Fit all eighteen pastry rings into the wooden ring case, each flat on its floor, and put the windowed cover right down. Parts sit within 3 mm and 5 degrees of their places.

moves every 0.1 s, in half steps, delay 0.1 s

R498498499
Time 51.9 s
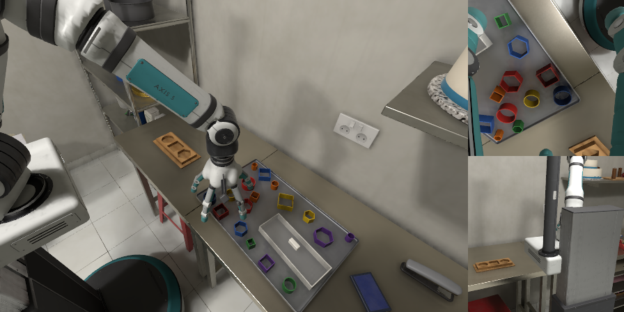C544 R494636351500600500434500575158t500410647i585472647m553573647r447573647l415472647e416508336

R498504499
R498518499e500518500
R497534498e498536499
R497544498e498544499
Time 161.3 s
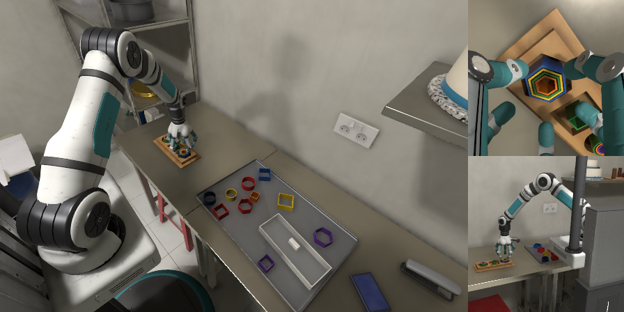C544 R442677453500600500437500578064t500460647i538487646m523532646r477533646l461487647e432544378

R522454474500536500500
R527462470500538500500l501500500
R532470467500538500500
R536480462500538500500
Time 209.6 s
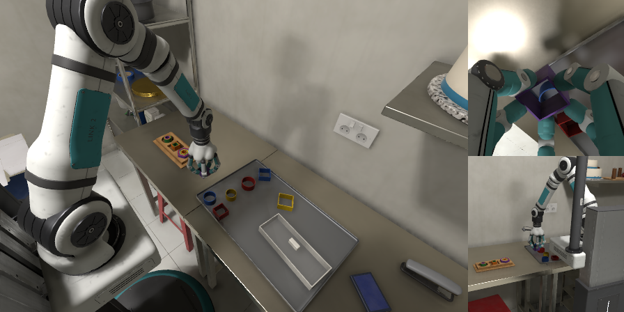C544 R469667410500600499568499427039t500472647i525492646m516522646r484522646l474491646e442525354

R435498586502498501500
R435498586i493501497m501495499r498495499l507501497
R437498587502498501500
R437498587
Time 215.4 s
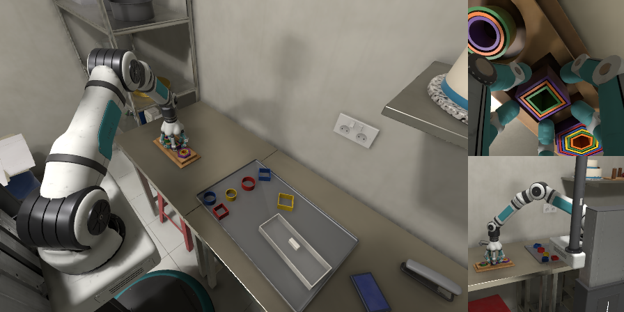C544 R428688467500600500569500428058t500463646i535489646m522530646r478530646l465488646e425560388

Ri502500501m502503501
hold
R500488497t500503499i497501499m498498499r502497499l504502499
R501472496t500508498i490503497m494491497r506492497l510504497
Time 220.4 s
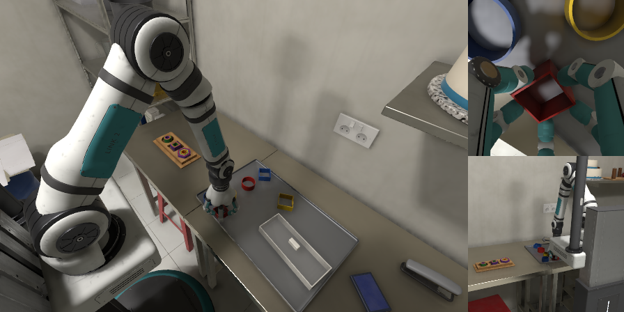C544 R491689372500600500561500421048t500468646i529491646m519527646r481526646l471490646e465531348

R500480497t500505498
R498460499r502494498
R495436506
R487418518
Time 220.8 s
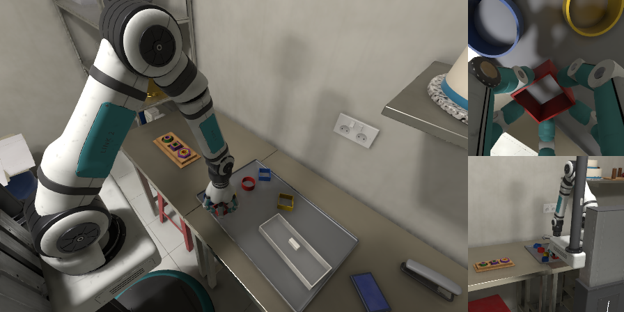C544 R490681373500600500561500421048t500468646i529491646m519526646r482526646l471490646e460526344

R473420540502498501500
R458434559
R448460576499498502500
R443482585499496502500
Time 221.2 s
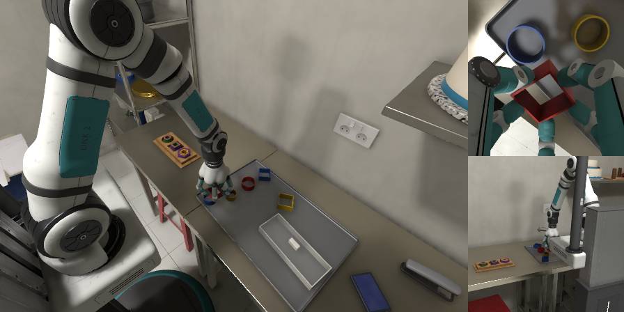C544 R482667385500600500562500422048t500468646i529491646m519526646r482526646l471490646e448519341

R441494585
R441498585502498501500i494501498m499495498r501494498
R439498587502496501500
R441498588
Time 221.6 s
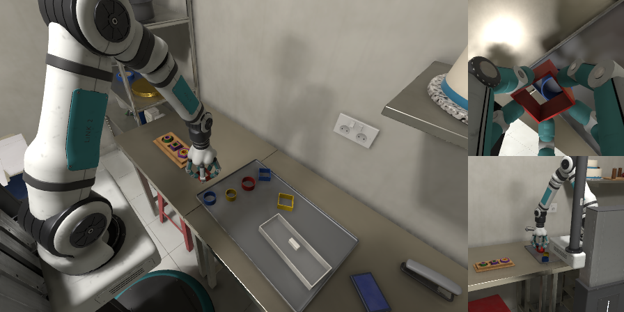C544 R469667405500600499564499424048t500468646i529490646m519526646r482526646l471490646e443522350

R441498588502498501500
R441498585502498501500
R441498585503496500500
R441498585
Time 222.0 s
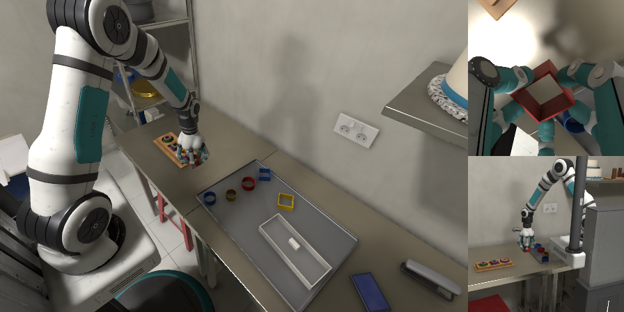C544 R456667424500600500566499425047t500468646i529490646m519526645r482525646l471490646e437527360

R439498587502496501500
R441498588
R442498587502498501500
R441500585502496501500
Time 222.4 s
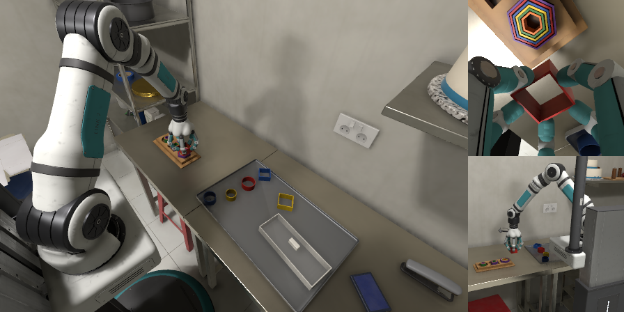C544 R444667444500600500568500426047t500468646i529490646m519526645r482525646l471490646e432535370

R441504585
R442514584502498501500t500506498m500495499r500493498
R451534571502498501500
R462552554
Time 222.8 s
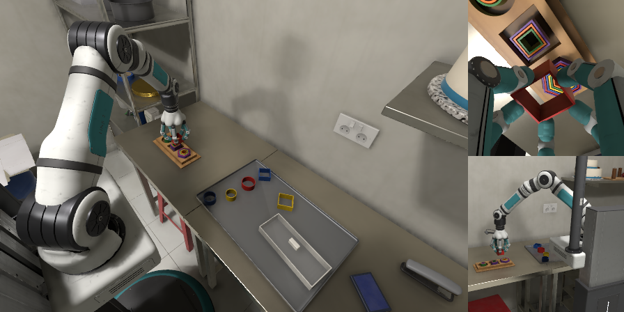C544 R432671462500600499569500428048t500468646i529490646m519526646r482525646l471490646e427547380

R477552530503498500500
R490542510
R498522499
R500506497
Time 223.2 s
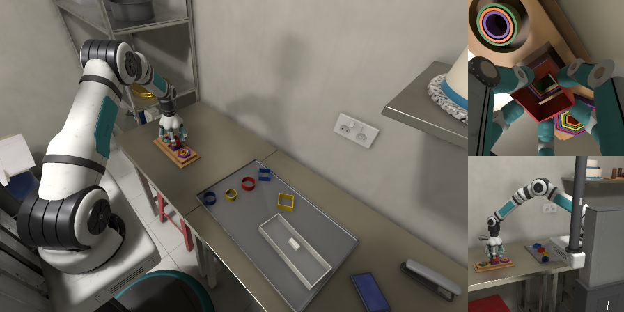C544 R428681466500600500570500428048t500468646i529490646m519526646r482525646l471490646e425555385

hold
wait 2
R498498499500498500500
R498500499500496500500
R500502497
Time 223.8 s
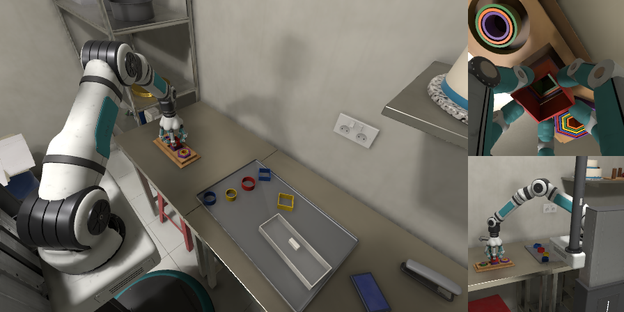C544 R428681467500600500571500429048t500468646i529490646m519526646r482525646l471490646e425555386

R500502497
R500504497
R498508499
R498508499
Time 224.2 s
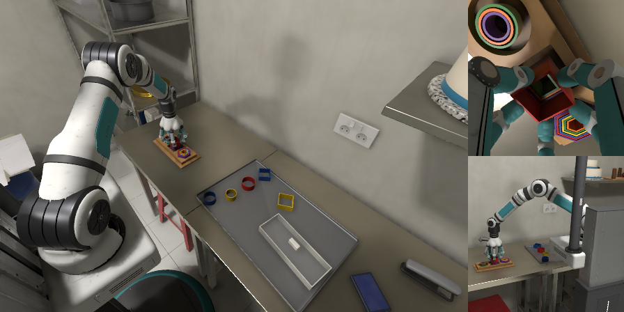C544 R428682467500600500571500430048t500468646i529490646m519526646r482525646l471490646e425556386

R500508497
R500508497
R500508497
R500506497
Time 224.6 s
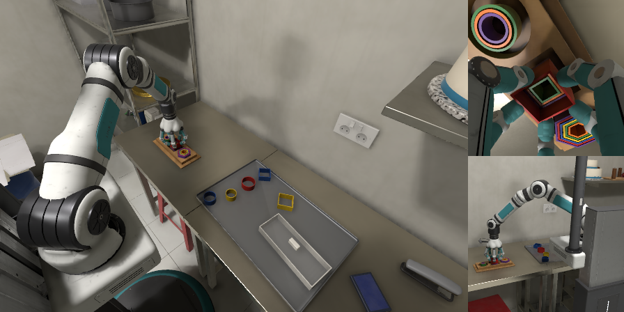C544 R428685467500600500571500430048t500468646i529490646m519526646r482525646l471490646e425558387

R501506498
R501508498
R500508497
R500508497
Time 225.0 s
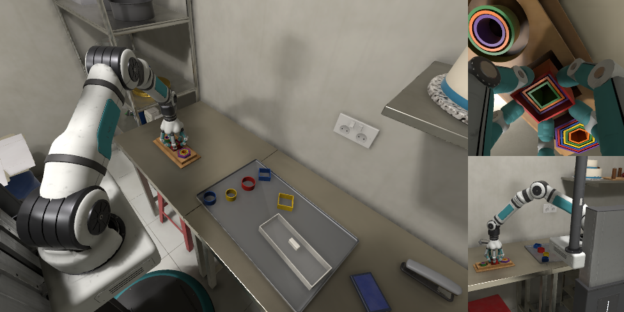C544 R428687467500600500571500430048t500468646i529490646m519526646r482525646l471490646e425559387

R500506497
R500504497
hold
hold
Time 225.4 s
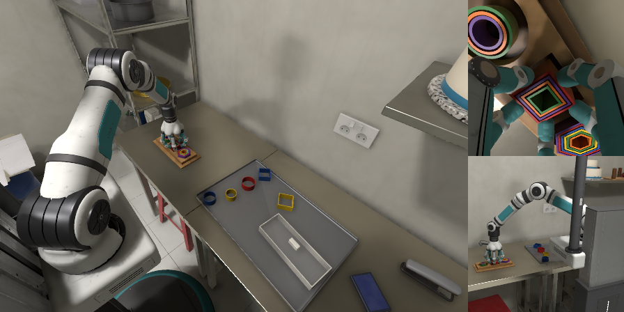C544 R428688467500600500571500430048t500468646i529490646m519526646r482525646l471490646e425560388

R500498497
Ri494501498m501495499r500494498
hold
Rt500503499i497500499m500498500r500497499l503501499
Rt500501500i500501500m499500500r500500501l501500500
Rt500499500i501500500m500501500r499500500l499500500
Rr499500500
Rt500499500i501499500m501501500r499501500l499500500
Rt500499500i501499500m502501500r499501500l499500500
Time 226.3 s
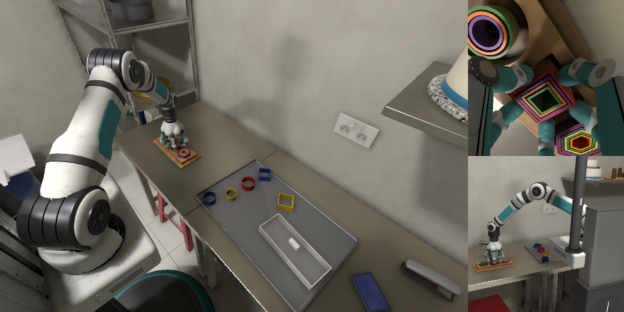C544 R428688467500600500571500430050t500466647i530490646m519527646r482526646l469490646e425560388

Rt500494500i505498500m504504500r496505500l495498500
Rt500490500i509497500m505506500r493509500l492497500
Rt500490499i508498500r492509500l492498500
Rt500496500r494508500l494498500
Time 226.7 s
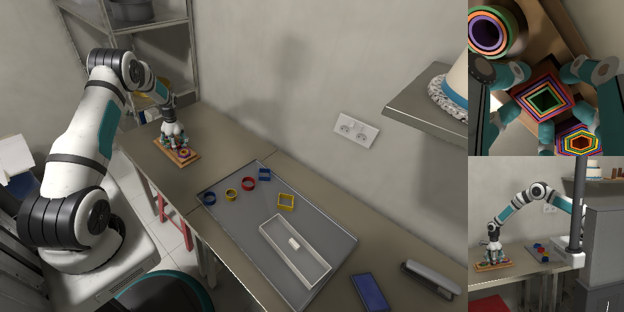C544 R428688467500600500571500430063t500459647i536488646m523532646r477532646l464488646e425560388

Rt500501500r496505500l495499500
hold
Rl499500500
Rr500500501
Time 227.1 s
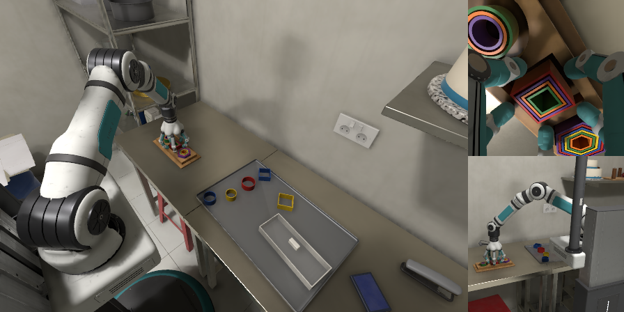C544 R428688467500600500571500430070t500458646i539487646m525534646r473537646l459487646e425560388

R500488497r501499501l501500501
R501470496r501498501
R508444493500498500500r502497500l501500500
R520418490500494500500
R543414482500488500500
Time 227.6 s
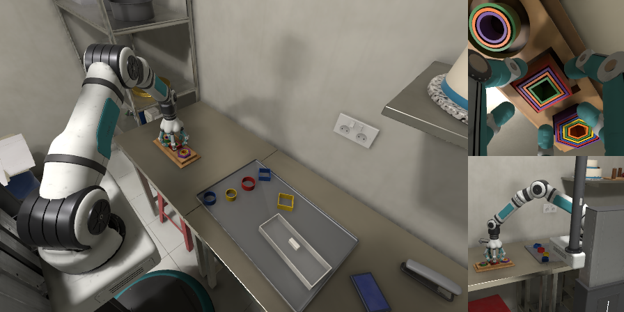C544 R429680466500600500572500430069t500458646i539487646m525534646r474535647l460487647e426553384

R570428470500484500500r501499500
R590454463500482500500
R600478460500482500500
R604494458498482499500
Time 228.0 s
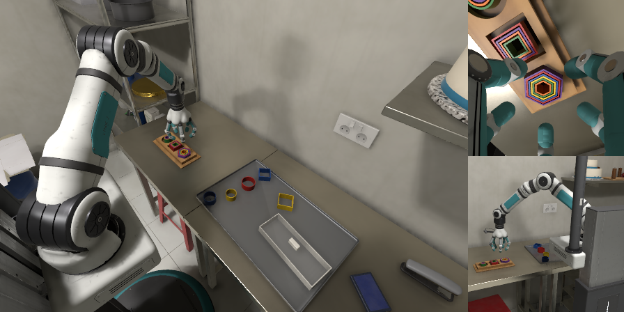C544 R445667460500600501580501440068t500458646i539487646m525534646r475534647l460487646e434544377

R605498457498482499500
R605496457500482500500
R604496455500482500500
R604498455500482500500
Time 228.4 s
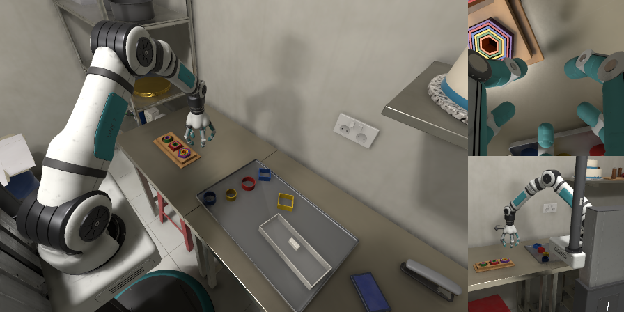C544 R468667451499600500587501451068t500458646i539487646m525534646r475534647l460487646e445542373

R604498458498482499500
R605498457500482497500
R605498457501482498500
R605498457500482500500
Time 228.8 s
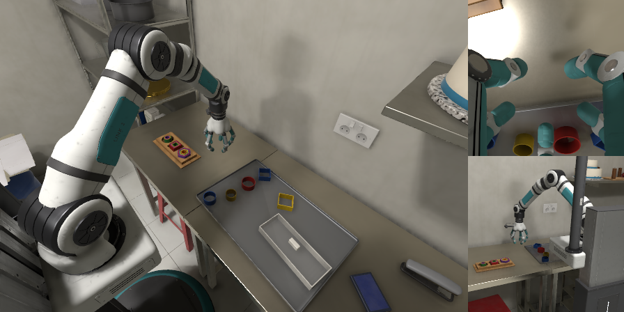C544 R491667442500600500593500464068t500458646i539487646m525534646r475534647l460487646e455543369

R605498457500482500500
R604498458501482498500
R602498457500482497500
R602502457498482499500
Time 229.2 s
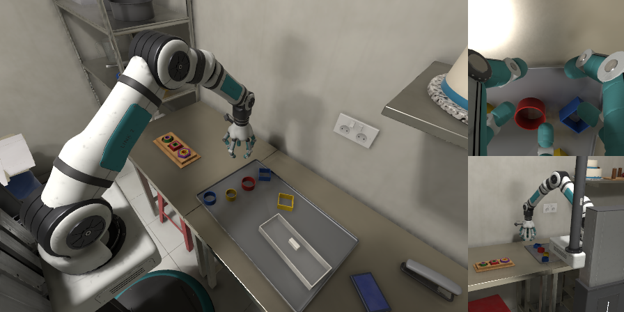C544 R513667434499600501597501477068t500458646i539487646m525534646r475534647l460487646e466546365

R604510458500482500500
R592532461500482500500
R574556468501484498500
R548566479500488497500
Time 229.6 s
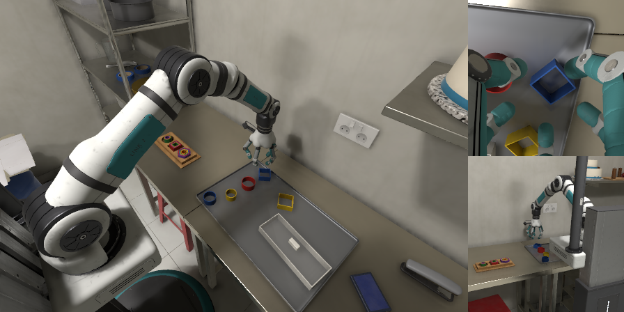C544 R534672425499600500600501490068t500458646i539487646m525534646r475534647l460487646e477555363

R521556488
R505536496
R500514497
hold
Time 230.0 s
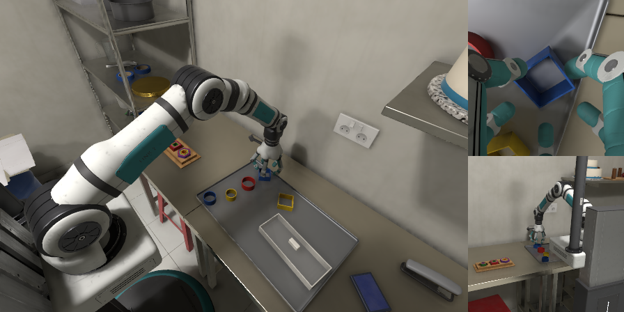C544 R539683424500600499600500494068t500458646i539487646m525534646r475534647l460487646e480562365

hold
hold
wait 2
R498498499
hold
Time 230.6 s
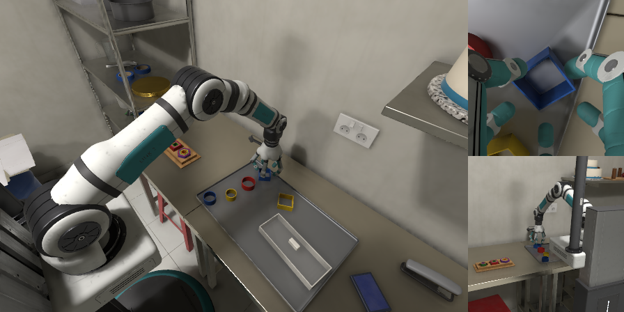C544 R539683424500600500600500494068t500458646i539487646m525534646r475534647l460487646e479561365

hold
hold
R500512497
R500524497
R500528497
